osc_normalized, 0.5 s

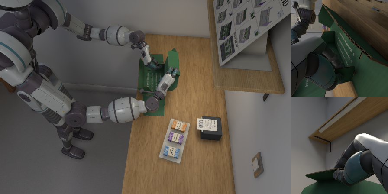R 779 209 1072, 8 98 -19, 48 13 87, 0, tips 24 49 153, 29 66 155, 5 71 155. L 664 363 911, 75 18 -63, -21 98 2, 0, tips 19 -48 152, 33 -65 154, 7 -64 154. Base. Camera 916 -831 2220, -16 56 -81, 96 28 0

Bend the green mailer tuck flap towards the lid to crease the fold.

[-0.049, -0.016, 0.191, -0.067, 0.277, -0.004, 1.00, 0.006, 0.005, -0.005, 0.000, 0.000, 0.000, -0.002, 0.015, 0.004, 0.000, 0.000, 0.000, 0.000, 0.000, 0.000, 1.00, 0.000, 0.000, 0.000, 0.000, 0.000, 0.000, 0.000, 0.000, 0.000, 0.000, 0.000, 0.000]
